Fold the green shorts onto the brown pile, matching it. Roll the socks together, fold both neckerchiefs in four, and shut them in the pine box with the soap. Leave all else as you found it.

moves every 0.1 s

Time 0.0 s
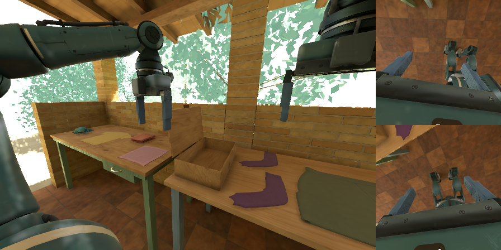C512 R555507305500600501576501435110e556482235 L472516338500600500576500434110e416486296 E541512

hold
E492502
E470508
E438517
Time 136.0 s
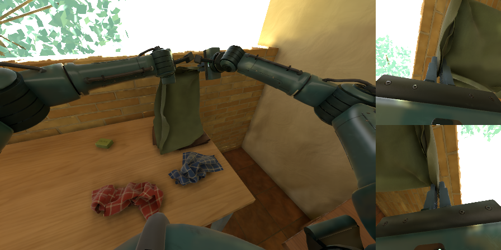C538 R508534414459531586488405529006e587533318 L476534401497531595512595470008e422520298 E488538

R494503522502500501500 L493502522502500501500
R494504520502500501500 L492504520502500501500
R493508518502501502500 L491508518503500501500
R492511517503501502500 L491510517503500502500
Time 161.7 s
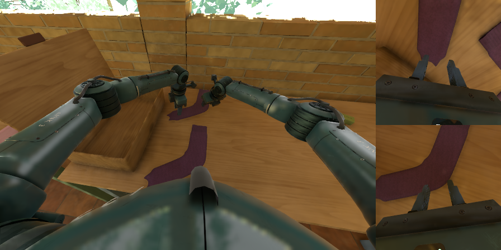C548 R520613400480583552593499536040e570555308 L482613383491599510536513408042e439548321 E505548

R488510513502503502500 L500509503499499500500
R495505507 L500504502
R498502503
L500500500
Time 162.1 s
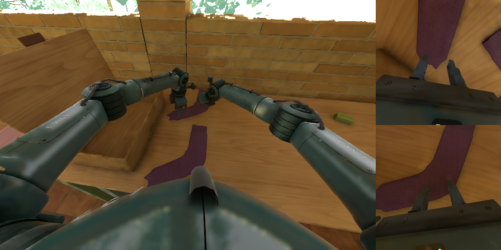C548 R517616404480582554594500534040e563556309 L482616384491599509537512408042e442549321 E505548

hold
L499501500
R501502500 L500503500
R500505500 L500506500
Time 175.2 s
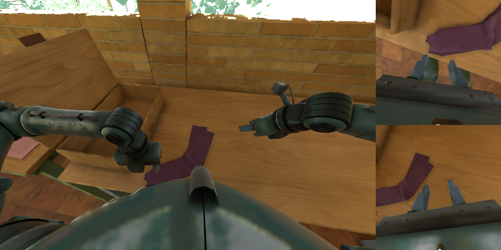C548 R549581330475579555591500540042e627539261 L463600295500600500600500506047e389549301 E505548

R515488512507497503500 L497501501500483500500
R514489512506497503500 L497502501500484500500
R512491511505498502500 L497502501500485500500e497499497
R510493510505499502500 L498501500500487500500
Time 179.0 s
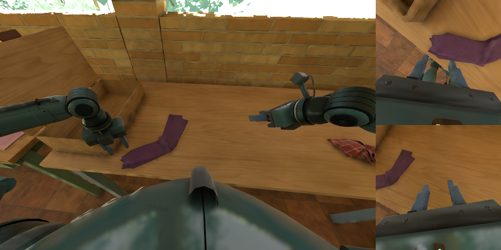C548 R557575337468571563589500545042e629538252 L431601316500600500591500542047e368542275 E505548

L491500505 B494492498
L491500505 B495493498
L493500504 B496494499
L495500503 B497496499
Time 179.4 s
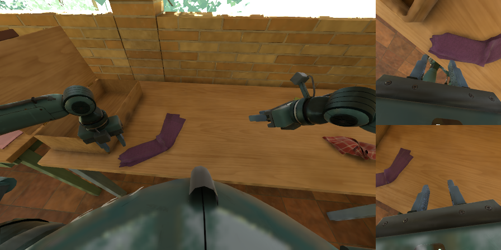C548 R557575337468571563589500545042e629538251 L427601318500600500591500542047e368541273 E505548

L497500503 B497497499
L498500502 B498498499
hold
hold
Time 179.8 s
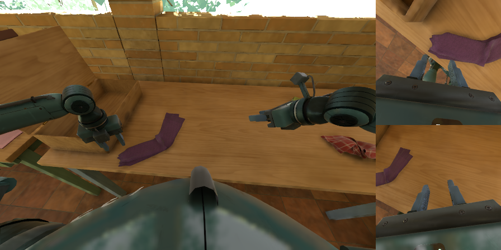C548 R557575337469571563589500545042e630538251 L427601319500600500591500542047e368541273 E505548

hold
hold
hold
R500499500
R500497500e500497500 L500501500e500498500
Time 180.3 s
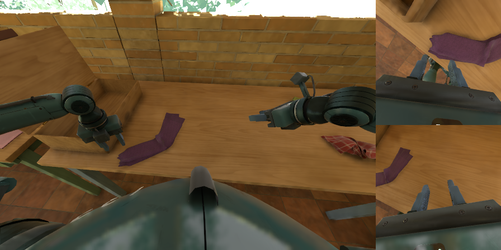C548 R557575337469571563589500545042e630538251 L427601319500600500591500542047e368541273 E505548

R500492500e500492500 Le500494500
R500488500e500487500 Le501490501
R500485500e500484500 Le501488501
R500483500e500482500 L500501500e501487501
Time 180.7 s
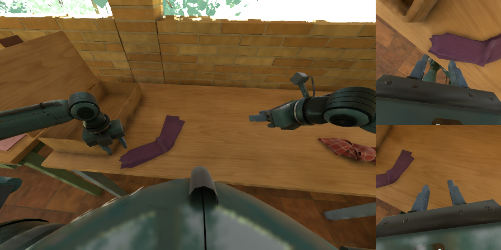C548 R557575337469571563589500545042e630539251 L427607319500600500591500542047e368544273 E505548

R500482500e500482500 Le501487502
R500483500e500483500 Le501487502
R500484500e500484500 Le501488501
R500487500e500486500 L500499500e501490501
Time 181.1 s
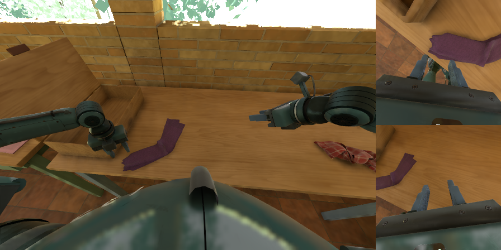C548 R557575337469571563589500545042e630539251 L427615319500600500591500542047e369546274 E505548

R500491500e500490500 Le501493501
hold
hold
hold
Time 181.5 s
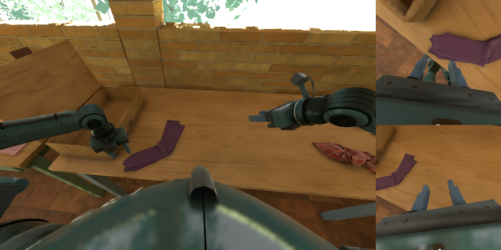C548 R557575337469571563589500545042e630538251 L427616319500600500591500542047e369545274 E505548

hold
hold
E495491
E485476
E478465
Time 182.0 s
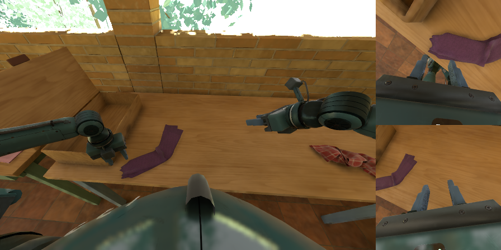C545 R553576338467571562588500548042e629539255 L424617316500600500589500545047e368546269 E503545

E481469
hold
hold
hold
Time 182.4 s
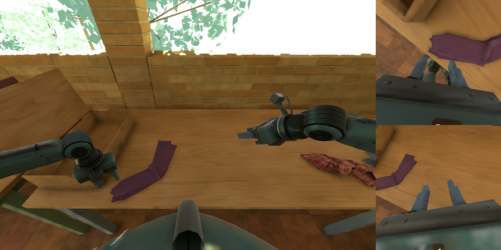C540 R548578340463571560585500552042e628540260 L420618311500600500587500550047e366548261 E500540

hold
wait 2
L499504499501500499500
L497509499502500498497
L496515498502499496500
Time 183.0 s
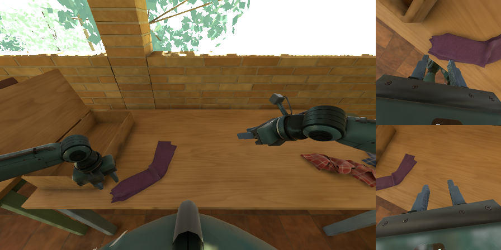C540 R548578340463571560585500552042e628540260 L419621310502600502587497550044e365548260 E500540

L495520498503499494497
L496522499504499494500
L497522499504499494500
L499522500503499495500
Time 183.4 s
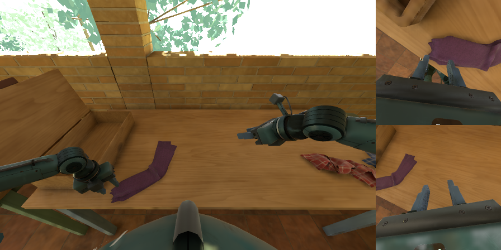C540 R548578340463571560585500552042e628540260 L418631310511599507585487551041e364548255 E500540

L500522500502499497500
L501522500501500498500
L500522500
L500518500
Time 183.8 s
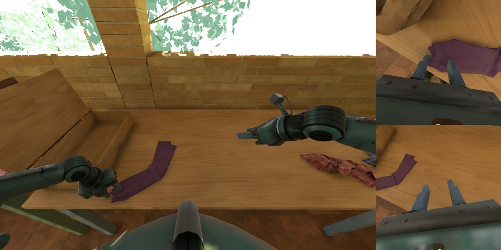C540 R548578340463571560585500552042e628540260 L418640310514599508585484551041e365551256 E500540

L500512500
L500506500
hold
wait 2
L500501500
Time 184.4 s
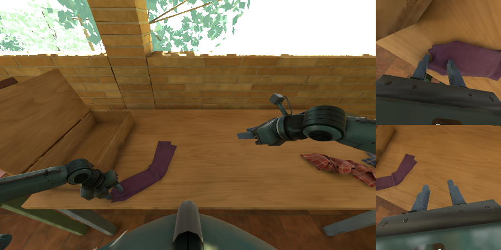C540 R548578340463571560585500552042e628540260 L418642310514599508585484551041e365552257 E500540

L500502500
L500502500
L500501500500500500497
hold
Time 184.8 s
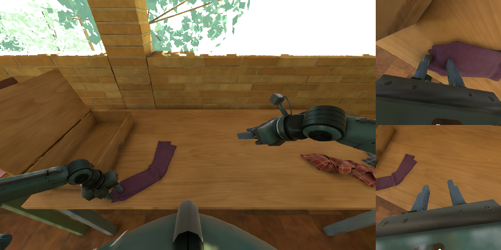C540 R548578340463571560585500552042e628540260 L418643310514599508585484551038e366553257 E500540

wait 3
L500501500
L500502500500500500503
L500502500
hold
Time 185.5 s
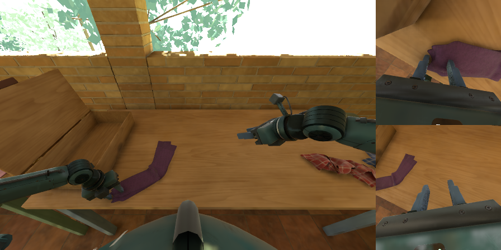C540 R548578340463571560585500552042e628540260 L418643310514599508585484551040e366553257 E500540

hold
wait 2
L500502500500500501494
L501502501500500500490
L502502501500500500490
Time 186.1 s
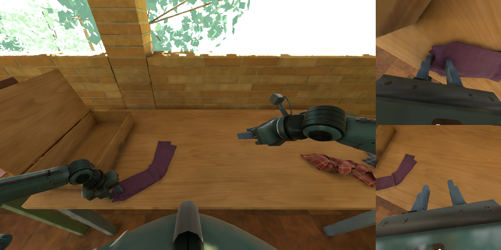C540 R548578340463571560585500552042e628540261 L418643310513599508585484551031e366553258 E500540

L504501502500500500490
L505501503
L504501503500500500490
L503500502
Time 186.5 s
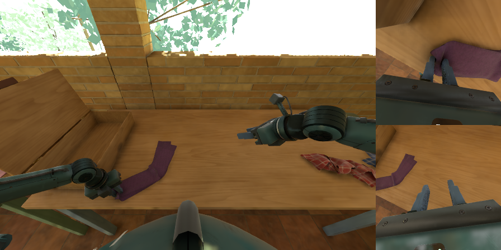C540 R548578340463571560585500552042e628540260 L420644311513599508585485551017e366554259 E500540

L502501502500500500492
L503500502500500499492
L503501501500500500495
L502501501
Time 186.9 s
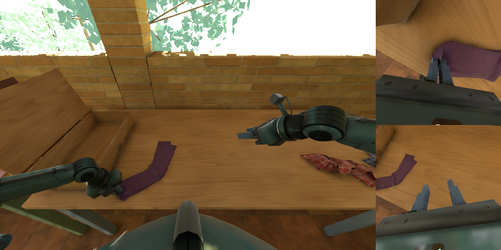C540 R548578340463571560585500552042e628540260 L421644312513599508585485551006e367555260 E500540

hold
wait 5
L501497501
L503493503499500501500
L505488505498500503500
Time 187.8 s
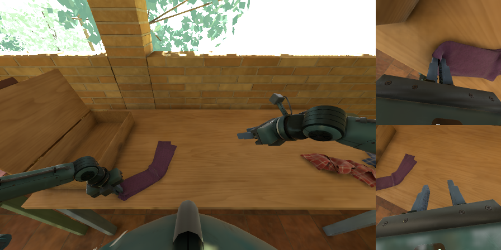C540 R548578340463571560585500552042e628540260 L422642312512599507585486551006e367555261 E500540

L506485506498500505500
L506483507497500505500e505497515
L507482507497500505500
L507482507497500505500
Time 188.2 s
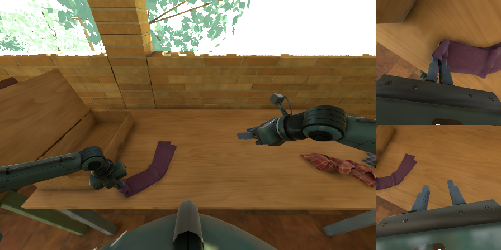C540 R548578339463571560585500552042e628540260 L424635315505600504586494551005e369554266 E500540

L507483506497500504500
L505486506498500503500
L503491504499500502500
L501496502
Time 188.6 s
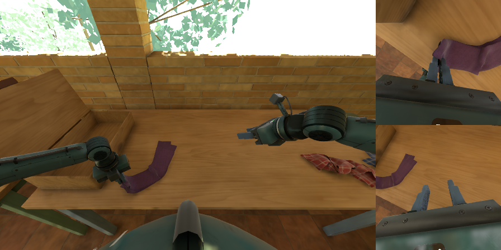C540 R548578340463571560585500552042e628540260 L426629318501600501586499551005e371554270 E500540

L500499500499500501500
L500500500
hold
hold
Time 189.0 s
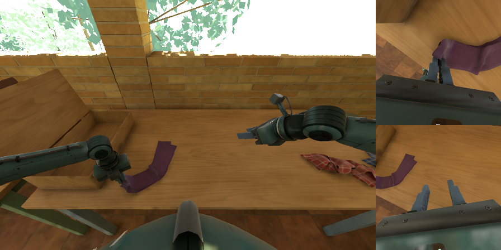C540 R548578340463571560585500552042e628540260 L426629318500600500586500551005e371554271 E500540

L503497502
L506493504
L511489507
L515484510
